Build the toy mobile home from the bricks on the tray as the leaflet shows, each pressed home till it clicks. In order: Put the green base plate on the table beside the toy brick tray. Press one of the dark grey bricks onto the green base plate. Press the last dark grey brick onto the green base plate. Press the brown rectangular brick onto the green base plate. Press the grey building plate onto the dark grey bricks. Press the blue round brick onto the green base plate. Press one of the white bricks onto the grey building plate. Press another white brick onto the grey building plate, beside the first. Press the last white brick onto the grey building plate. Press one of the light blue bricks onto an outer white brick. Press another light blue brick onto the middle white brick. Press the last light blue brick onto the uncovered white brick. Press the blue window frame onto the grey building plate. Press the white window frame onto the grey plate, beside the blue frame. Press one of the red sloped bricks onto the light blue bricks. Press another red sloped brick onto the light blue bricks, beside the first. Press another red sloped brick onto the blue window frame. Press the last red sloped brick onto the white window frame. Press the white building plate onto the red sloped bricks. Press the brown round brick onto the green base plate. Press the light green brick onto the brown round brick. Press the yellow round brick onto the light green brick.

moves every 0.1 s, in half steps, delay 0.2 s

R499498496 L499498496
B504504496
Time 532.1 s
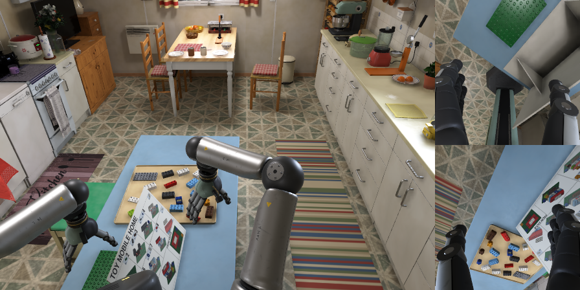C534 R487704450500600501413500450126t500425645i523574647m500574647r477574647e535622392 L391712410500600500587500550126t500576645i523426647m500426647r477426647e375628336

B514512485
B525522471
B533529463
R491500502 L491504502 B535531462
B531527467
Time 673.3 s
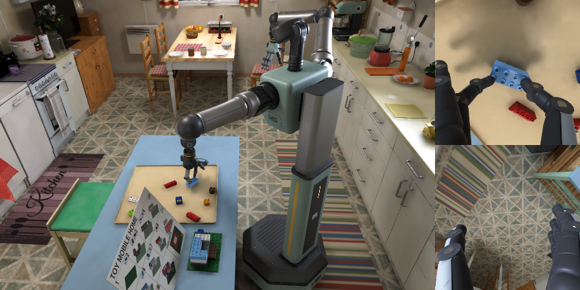C534 R585680748500600501424501435126t500425645i523574647m500574647r477574647e648598700 L459764565500600500461500408040t500529644i523410639m500472646r477409639e474651504

L524468392500532500500i500505503r500499499e560424466
L522478386500536500500e560428473
L524482382500538500500i500505502m500516496
L524482385500538500500
L524482385500536500500
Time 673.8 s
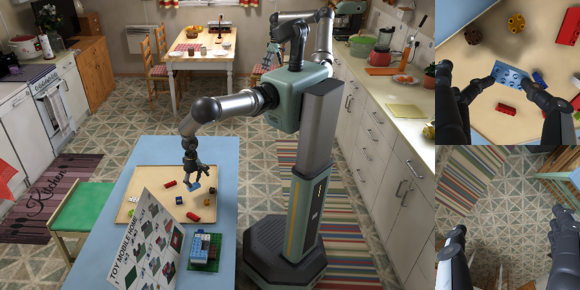C534 R586679748500600501424500435126t500425645i523574647m500574647r477574647e648598700 L464753540501600500439500420040t500530645i523415642m500473646r477416643e491627494

L524482382500536500500i500504502
L525482383500538500500
L525482383500538500500e529480498
L524482385498536501500
L524484385498536501500
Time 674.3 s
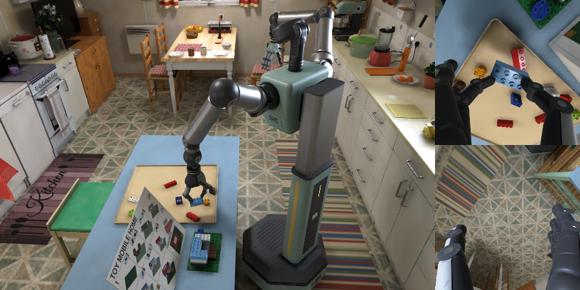C534 R586680748500600501424500435126t500425645i523574647m500574647r477574647e648598700 L470748508501600500416501446040t500530645i523421645m500473647r477416643e508610492

L525488386500536500500
L522496399500526500500
L520504418498512501500
L513516446
L509524473
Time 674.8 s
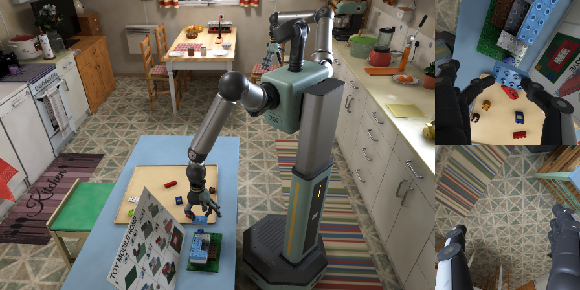C534 R586680748500600501424500435126t500425645i523574647m500574647r477574647e648598701 L476745475501600500403501476040t500530645i523423645m500473647r477416643e514606492

L505518491
L503506498
hold
L503500500500502500500
L504500499
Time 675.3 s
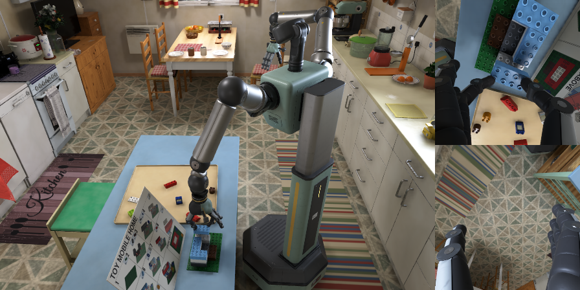C534 R586680748500600501424500435126t500425645i523574647m500574647r477574647e648598701 L477748469500600499403500476040t500530645i523423645m500473647r477416643e513609490

hold
hold
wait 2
L502500499
hold
hold
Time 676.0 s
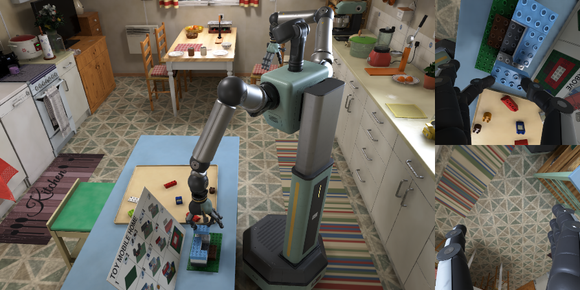C534 R586680748500600501424500435126t500425645i523574647m500574647r477574647e648598701 L477748469501600499403500477040t500530645i523423645m500473647r477416643e513609490

hold
L504506499498498501500
L506512498500496503500
L506520498
L503524498
L503520498
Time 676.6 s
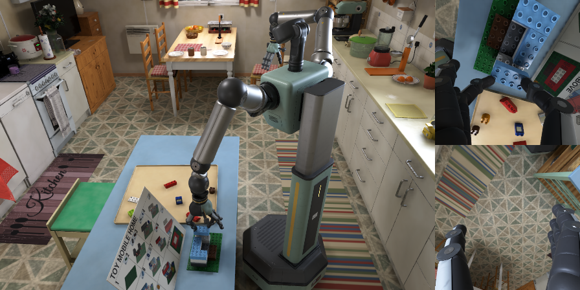C534 R586680748500600501424500435126t500425645i523574647m500574647r477574647e648598701 L477750469500600499403499476040t500530645i523423645m500473647r477416643e513610490

L505512496
L505510496
L503512498
L502508499
hold
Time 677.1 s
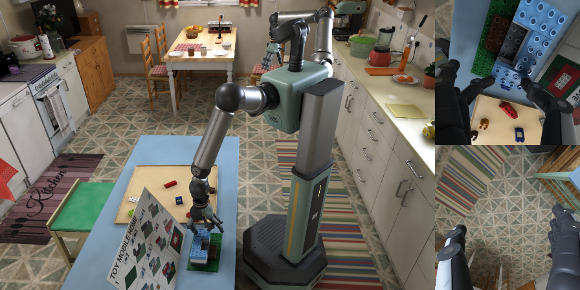C534 R586680748500600501424500435126t500425645i523574647m500574647r477574647e648598701 L477755468500600499403500476040t500530645i523423645m500473647r477416643e511614488

hold
L503510500e488520494
L503516500
L503522500
L502526503500500500500
L502528503
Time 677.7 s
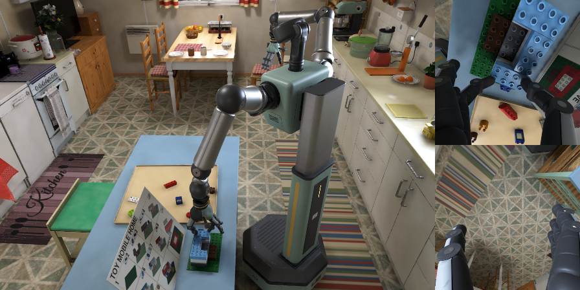C534 R586680748500600501424500435126t500425645i523574647m500574647r477574647e648598701 L477756468499600499403499475040t500530645i523423645m500473646r477416643e511615487

L501530504
L502530506
hold
L501530504
hold
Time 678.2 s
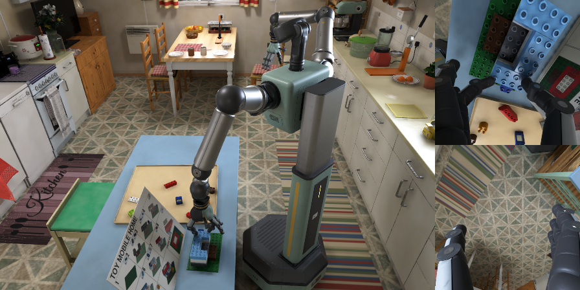C534 R586680749500600500424500435126t500425645i523574647m500574647r477574647e648598701 L477757468499600498403499475040t500531644i523423645m500473644r477416643e510616487

L502528503
L501512502
L502498499t500490498m500514498
L503496500t500494499i500493497m500509499r500492495
Lt500501500i500486492m500501500r500485490
Lt500506501i500477485m500494501r500487491
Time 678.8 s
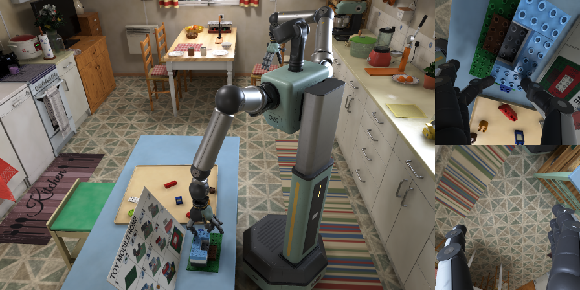C534 R585679748500600501424501435126t500425645i523574647m500574647r477574647e648598700 L477756468500600499403500475040t500530644i523422645m500472646r477416643e511616487

Lt500507501i500482488m500492501r500487489
Lt500507500i500487490
Lt500504500m500496500r500494494
Lm500499500r500494494
L502498499
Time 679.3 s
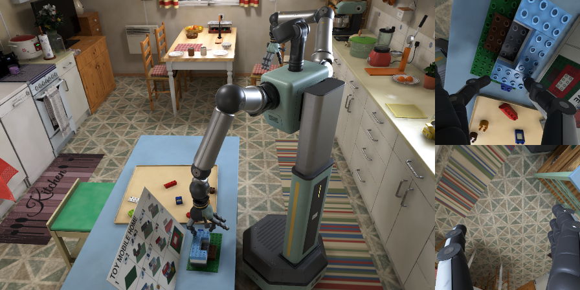C534 R586680748500600501424500435126t500425645i523574647m500574647r477574647e648598701 L477756469499600499403499475053t500536645i523399631m500466647r477402633e511615487

L501480502r500496496
L499462508t500498500m500502500r500496496
L486456534t500495500m500505500
L470460565500502500500t500491500m500509500
L459474586t500489500m500511500
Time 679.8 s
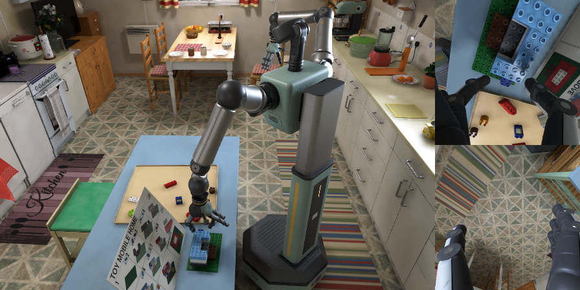C534 R586679748500600501424501435126t500425645i523574647m500574647r477574647e648598701 L476750470499600499403499475053t500536645i523398629m500466647r477402633e513612489

L453492596502502499500t500497500m500502500r500496496e462512510
L450502601t500495499i500502502m500507498r500497497e454526506
L448504602503504500500t500498500i500499500m500502500r500496496
L451504602t500495500m500505500
L453506601502502499500t500495500m500503501
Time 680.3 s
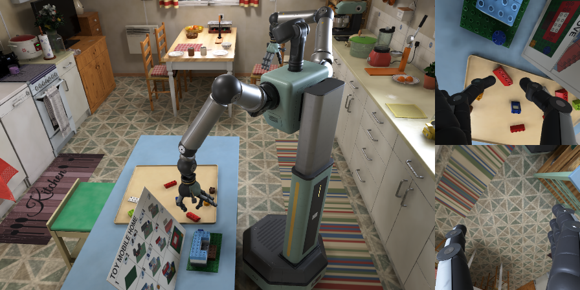C534 R586679748500600501424501435126t500425645i523574647m500574647r477574647e648598700 L461746498500600500402500478033t500527645i523398630m500476646r477402634e506609493

L451508600502502499500t500498499m500503499
L453510598500504500500t500493498i500501501m500510497r500497497
L460514585t500499500i500499499m500501500r500495496
L468520566t500496499i500500499m500506499r500496496
L481528543t500501501i500498498m500496502r500497498
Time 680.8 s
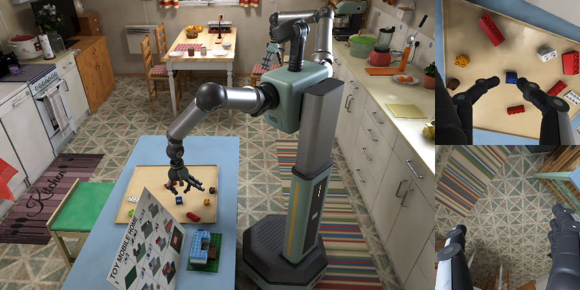C534 R586680748500600501424501435126t500425645i523574647m500574647r477574647e648598700 L449748523501600500402501480022t500522644i523399631m500483645r477403634e495617496

L493530521m500497501r500496496
L499518508
L503504500501500502500i500496496r500497497
hold
hold
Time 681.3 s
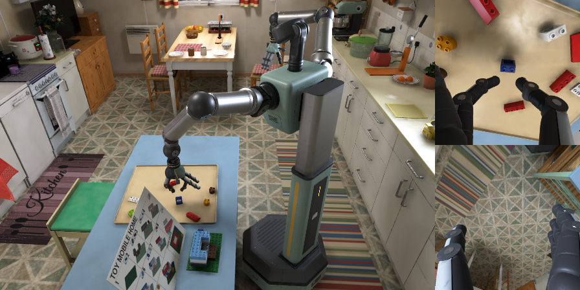C534 R586680748500600501424501435126t500425645i523574647m500574647r477574647e648598700 L444754531501600500402501480024t500522645i523400631m500480647r477399630e486625498

L503516500500502500500i500498498
L503532500498504501500
L504536499
L504532499
L506526501
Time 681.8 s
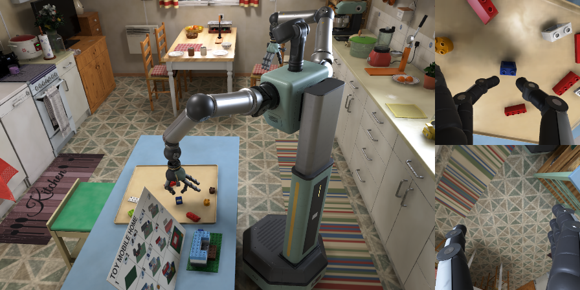C534 R586680748500600501424500435126t500425645i523574647m500574647r477574647e648598700 L445759531500600500402500482025t500522645i523401632m500480647r477398629e485628499

L504518499
L504510499
hold
hold
Lt500499500m500502500
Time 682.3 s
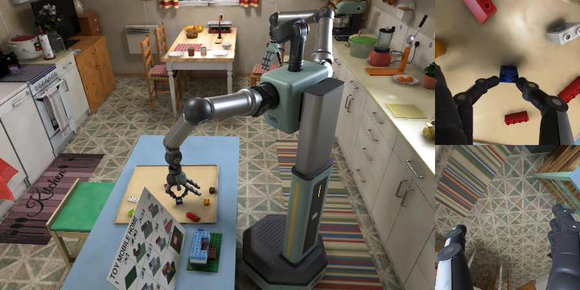C534 R586680748500600501424500435126t500425645i523574647m500574647r477574647e648598700 L445764531500600500402500482025t500522645i523401632m500480647r477398629e482632499

Lt500495500m500505500
hold
Lt500495500m500505500
Lt500495500m500505500
Lt500498500m500503499
Lt500495498i500499499m500509496r500503503
Li500501500r500505504
Lt500494498i500501501m500509497r500506505
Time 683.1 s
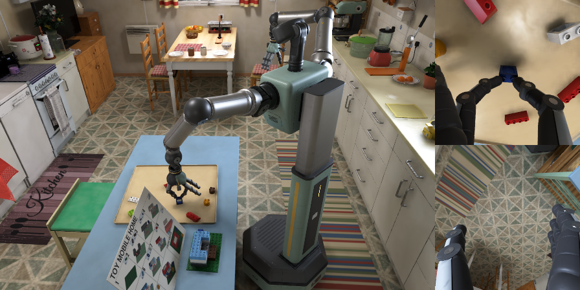C534 R586680748500600501424500435126t500425645i523574647m500574647r477574647e648598700 L445764531500600500402500482015t500517645i523401632m500485647r477398629e482632499

Lt500495499i500501501m500508498r500506505
L502502499t500495499i500501500m500508498r500506505
Lt500494498i500501501m500510496r500507505
Li500502502m500512495r500505503
L502498499t500493497i500506504m500513495r500503502
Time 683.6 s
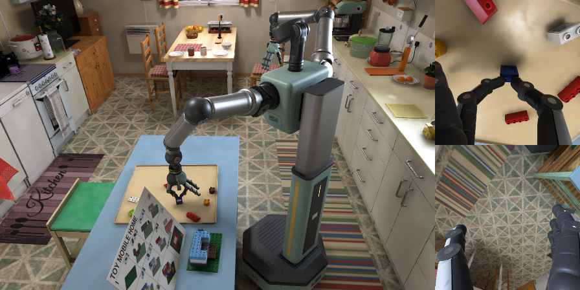C534 R586680748500600501424500435126t500425645i523574647m500574647r477574647e648598700 L445764531500600500402500482008t500514644i523404635m500488646r477404635e482631499

L503480495t500492497i500504503m500514494r500504503
L509460488501498502500t500491496i500505503m500515493r500507504
L520446464501488502500i500505503r500506503e529468488
L533444436500474500500r500503502e542458482
L543454412498458501500i500506503m500514494r500504502e548456483
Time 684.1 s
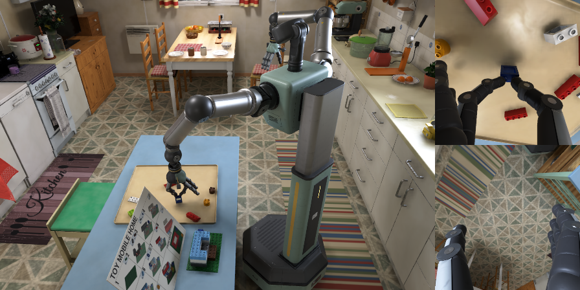C534 R585680748500600501424501435126t500425645i523574647m500574647r477574647e648598700 L445759530500600500402500481008t500514644i523409638m500489646r477412640e485628499

L549466398498448501500i500506503r500505502e550462483
L551474393500444500500r500503501
L550478392500442500500i500506503r500503501
L551478391498442501500r500503501
L553478392498444501500
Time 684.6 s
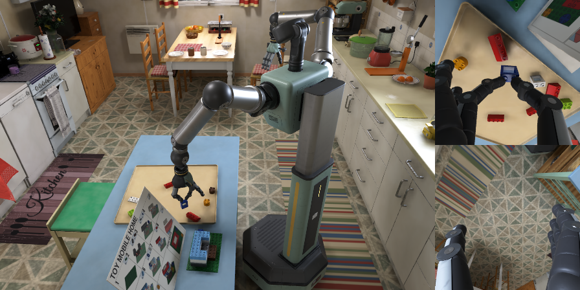C534 R586680748500600501424500435126t500425645i523574647m500574647r477574647e648598700 L456748507499600500417499444008t500514644i523417643m500489646r477420644e502613493

L554478391498444501500e543498484
L553480389498444501500
L553482392497442500500
L549484398499446498500
L545492408500462500500
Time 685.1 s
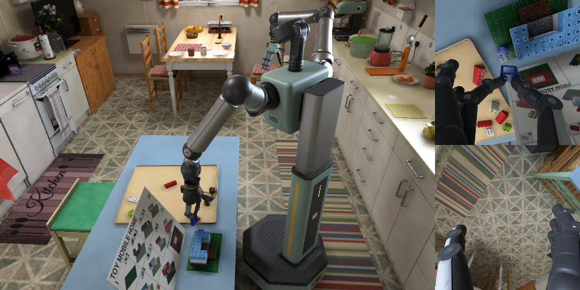C534 R586680748500600501424500435126t500425645i523574647m500574647r477574647e648598700 L471741474498600497464497407008t500514644i523421645m500489646r477422645e521608488

L538502422500478500500
L526516449499490498500
L515524473
L507518489498500501500
hold
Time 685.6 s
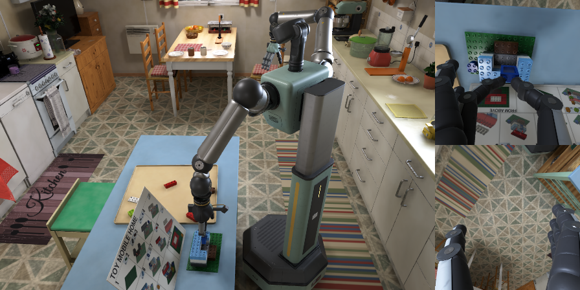C534 R586679748500600501424500435126t500425645i523574647m500574647r477574647e648598701 L480741455500600497489497401008t500514644i523421645m500489646r477422645e525611486

hold
hold
L504506502499500498500
L502512503499498498500
L501518502
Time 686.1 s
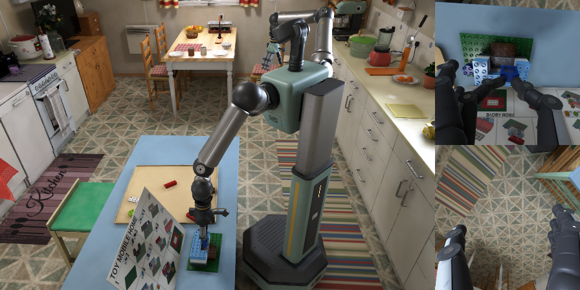C534 R586680748500600501424500435126t500425645i523574647m500574647r477574647e648598701 L481743453499600497490496401008t500514644i523421645m500489646r477422645e525612485

L503522500
L504524499
L504524499
L504524499
L503524498
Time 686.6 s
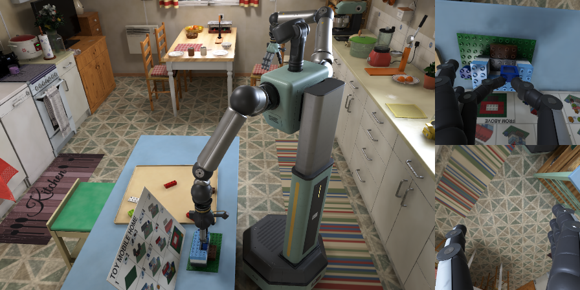C534 R586680748500600501424500435126t500425645i523574647m500574647r477574647e648598701 L481749454500600496490496401008t500514644i523421645m500489646r477422645e523616483

L502518496
L500514497
L503512498
L504512499
L504508499
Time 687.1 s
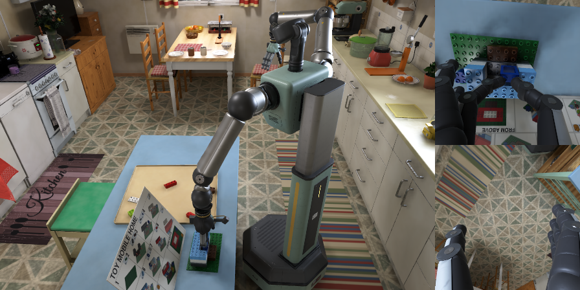C534 R586680748500600501424500435126t500425645i523574647m500574647r477574647e648598701 L481754453500600496490496401008t500514644i523421645m500489646r477422645e521619482

hold
hold
L503506500
L503510500
L503512500
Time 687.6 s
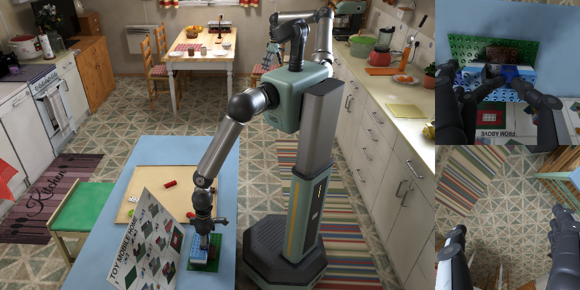C534 R586680748500600501424500435126t500425645i523574647m500574647r477574647e648598701 L481755453500600496490496401008t500514644i523421645m500489646r477422645e520621482

L504514502e486522496
hold
L504512502
hold
hold
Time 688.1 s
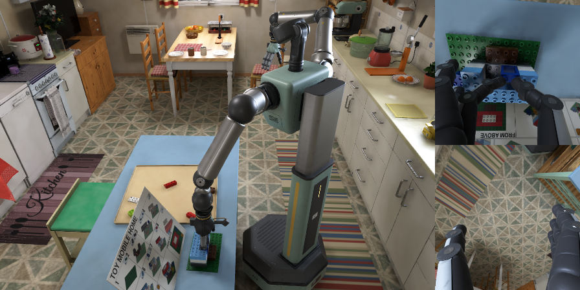C534 R586680748500600501424500435126t500425645i523574647m500574647r477574647e648598700 L481756453500600496491496401008t500515644i523421645m500490645r477422645e521622481

L503504500
L504498499t500491497m500512495
L504496499t500494498i500494497m500508497r500493497
Lt500500499i500486492m500500499r500483491
Lt500504501i500481488m500494501r500480489
Li500483489m500493501r500484489
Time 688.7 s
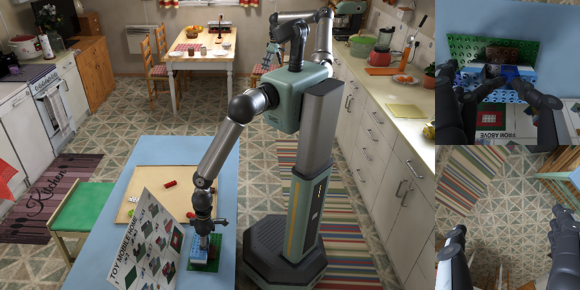C534 R585679748500600501424501435126t500425645i523574647m500574647r477574647e648598700 L481756453500600496490496401008t500515644i523419644m500489645r477420644e521622481

Lt500504501i500488491r500490492
L503498500i500493494r500496497
L502480503r500494495
L504460512t500502500m500498500r500496496
L506454543500506500500t500503500m500497500r500497497
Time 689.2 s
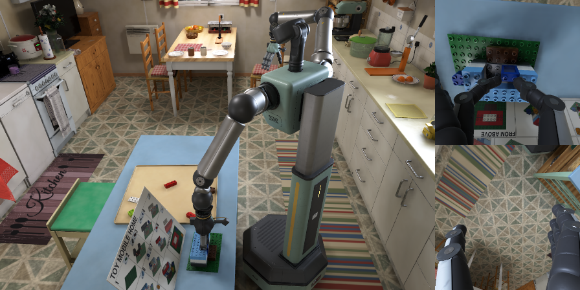C534 R586680748500600501424500435126t500425645i523574647m500574647r477574647e648598700 L481755453500600496490496401018t500519645i523399630m500483646r477402633e521621481

L508460578502512499500
L509474602503518500500
L509490615503526500500
L509500621503528500500
L505504619503528500500e468502505
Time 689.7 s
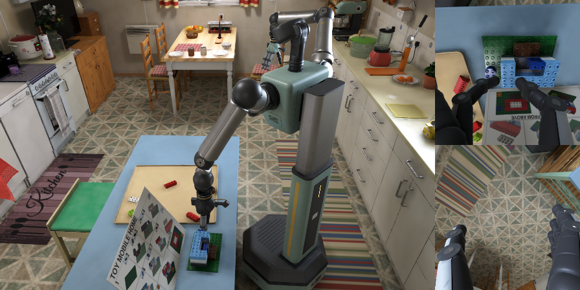C534 R586680748500600501424500435126t500425645i523574647m500574647r477574647e648598700 L482745472500600497479497402024t500521645i523398629m500480646r477398629e525610486

L492504619503528500500e454514503
L472504609503528500500e435524505
L440506586503528498500e418534509
L410506561503530498500e407544512
L391506533502528499500
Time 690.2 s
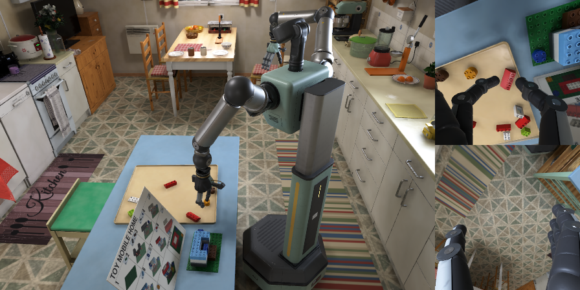C534 R586680748500600501424500435126t500425645i523574647m500574647r477574647e648598701 L477746504499600499454499411024t500522645i523398629m500480646r477398629e519609488

L383504511503528500500
L385506499503528500500
L386508498500526500500
L400512500498518501500
L420518499500510503500
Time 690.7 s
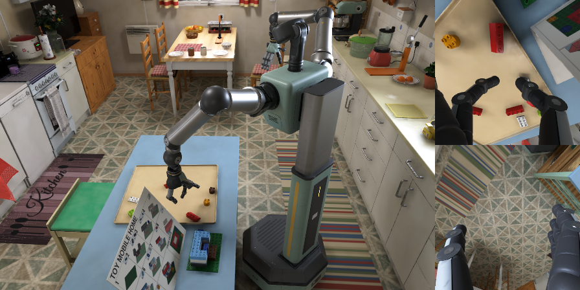C534 R586679748500600501424501435126t500425645i523574647m500574647r477574647e648598700 L446748509501600501432501427024t500522645i523398629m500480646r477398629e499618492

L452526497
L476528499
L493518498
hold
hold
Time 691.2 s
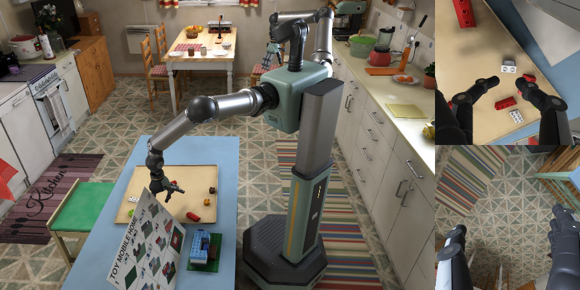C534 R586680748500600501424500435126t500425645i523574647m500574647r477574647e648598700 L429754509501600501427501432024t500522645i523398629m500480646r477398629e486629496

hold
L504516502
L504532502500502500500
L504536502
L503530500
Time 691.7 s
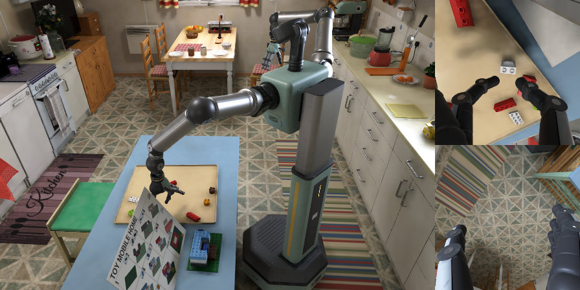C534 R586680748500600501424500435126t500425645i523574647m500574647r477574647e648598700 L429757510501600501427501432024t500522645i523398629m500480646r477398629e486630497

L504524499498500501500
L504516499
L504508499
hold
hold
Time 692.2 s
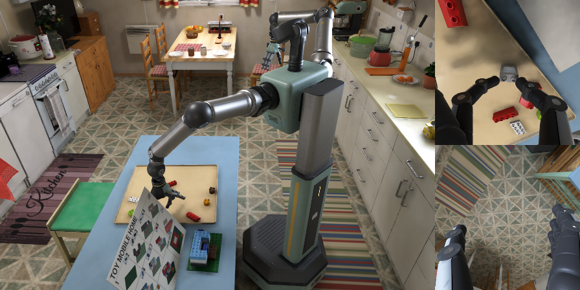C534 R586680748500600501424500435126t500425645i523574647m500574647r477574647e648598700 L429764510501600500426500432024t500522645i523398629m500480646r477398629e482635498

L503500500t500498500m500501500
Lt500495500m500505500
hold
Lt500495500
Lt500499500m500501500
Lt500495498i500502502m500508497r500502502
Li500504503r500505504
Lt500494498i500505504m500509497r500506505
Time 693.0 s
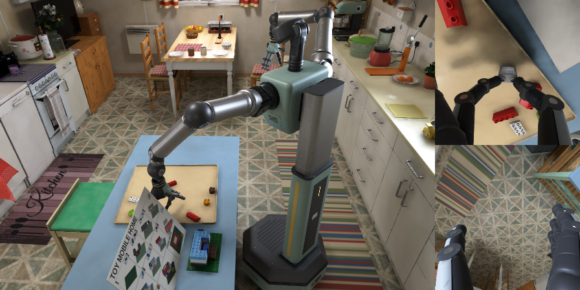C534 R586680748500600501424500435126t500425645i523574647m500574647r477574647e648598700 L429764510501600500426500432018t500518645i523398629m500483647r477398629e482635498

Li500505504r500506505
Lt500495499i500504503m500507498r500506504
Lt500496499i500504503m500507498r500506505
L503498498t500495498i500505504m500508497r500506504
L503480498t500495498i500505504m500510496r500506504
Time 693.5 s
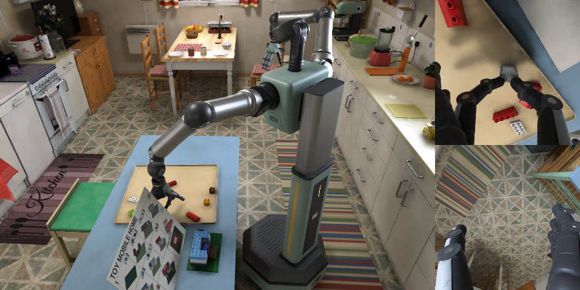C534 R586680748500600501424500435126t500425645i523574647m500574647r477574647e648598700 L429764510500600500426500432009t500514644i523404634m500488645r477406636e482635498

L507454499t500494497i500506504m500511495r500503502
L523426497498494501500t500493497i500507504m500512495r500505503
L543412494498484501500t500492497i500507504m500513495r500506503e540454483
L577422490500476503500i500507504r500505503
L604444487498470501500t500492497i500506503r500505503
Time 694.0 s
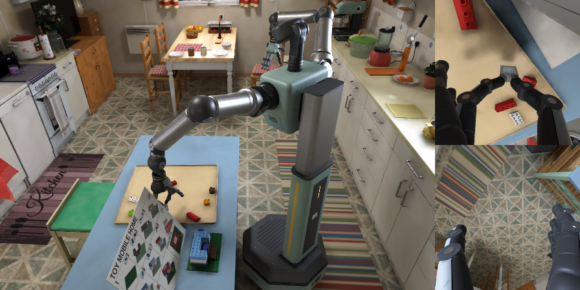C534 R585680748500600501424501435126t500425645i523574647m500574647r477574647e648598700 L432752509500600499429499430008t500514644i523412640m500488645r477412640e487628496

L619468480498468501500i500507503r500505503
L623484475500468500500
L617490458500468500500i500504502r500502501
L607492439497468500500e566480486
L585492415497468500500
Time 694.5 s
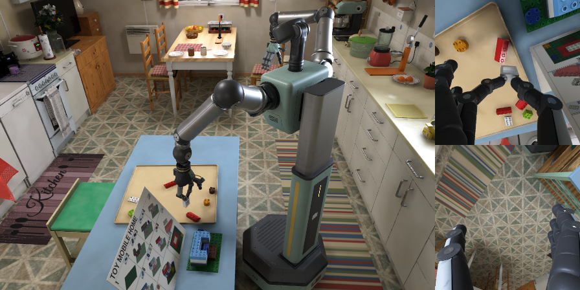C534 R586680748500600501424500435126t500425645i523574647m500574647r477574647e648598700 L461741504498600498452497412008t500514644i523421644m500489645r477420644e510612490

L565492395500468500500
L541494381500468500500
L524498379499470498500
L516504391499478498500
L514512415499486498500
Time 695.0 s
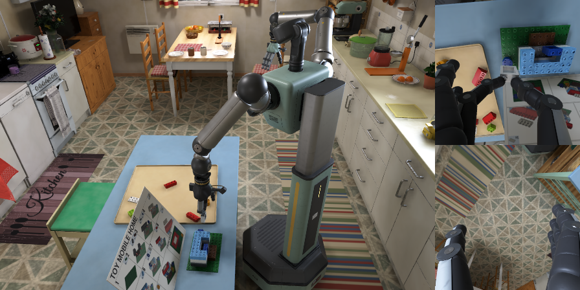C534 R586680748500600501424500435126t500425645i523574647m500574647r477574647e648598700 L479738478499600496481496402008t500514644i523422645m500489645r477420644e529606487

L511522443
L506528469
L504518489
L505506496498500501500
hold
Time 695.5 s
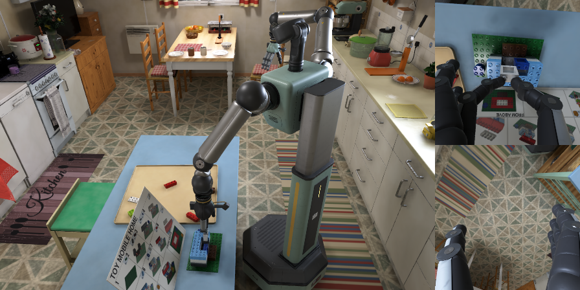C534 R586680748500600501424500435126t500425645i523574647m500574647r477574647e648598701 L481743460500600496490496401008t500514644i523422645m500489645r477420644e528611484

hold
L503500500498500501500
L502504503493500501500e485510497
L502506509486500501500
L503508510483500501500
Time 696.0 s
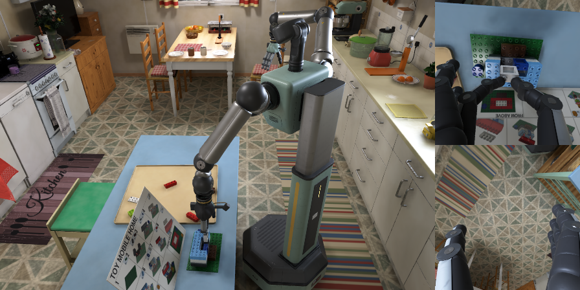C534 R586680748500600501424500435126t500425645i523574647m500574647r477574647e648598701 L482744460500600494490494401008t500514644i523422645m500489645r477420644e529612484

L505508509482500499500
L503508508487500500500
L504508502
L504508499
L503508498
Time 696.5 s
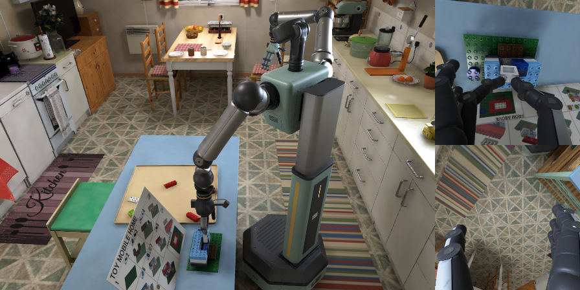C534 R586680748500600501424500435126t500425645i523574647m500574647r477574647e648598701 L481746463499598481490481402008t500514644i523422645m500489645r477420644e526612485

L504506499
L504502502
L502500503503500500500
L503502500506500501500
L505504496507500499500
